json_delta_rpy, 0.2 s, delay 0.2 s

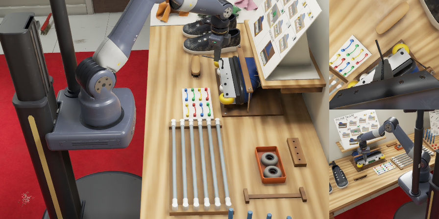R 509 307 126, -4 2 -100, 41 91 0, 4. Base. Camera 326 -1271 1144, -2 78 -63, 100 0 -4

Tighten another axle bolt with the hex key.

{"arm": {"position": {"x": -0.7, "y": -29.7, "z": -0.3}, "rotation": {"roll": 0.0, "pitch": 0.0, "yaw": 6.8}, "grip": 0.00}}
